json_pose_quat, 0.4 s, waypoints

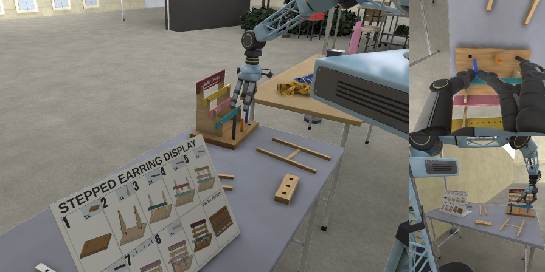R 905 -109 149, -4 5 -100, -57 82 6, 1, tips 0 -14 175, 30 100 175, 0 10 177, -30 106 172. Base. Camera -296 690 662, 81 -39 -44, -43 -90 1
{"arm": {"position": [0.905, -0.109, 0.149], "rotation": [0.011, 0.299, -0.954, -0.030], "gripper": 0.001, "thumb": [0.000, -0.014, 0.175], "index": [0.030, 0.100, 0.175], "middle": [0.000, 0.010, 0.177], "ring": [-0.030, 0.106, 0.172]}, "base": [0.000, 0.000, 0.000]}

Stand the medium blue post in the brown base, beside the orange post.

{"arm": {"position": [0.905, -0.117, 0.147], "rotation": [0.011, 0.303, -0.952, -0.030], "gripper": 0.000, "thumb": [0.000, 0.006, 0.165], "middle": [0.000, -0.022, 0.159], "ring": [-0.030, 0.105, 0.172]}}
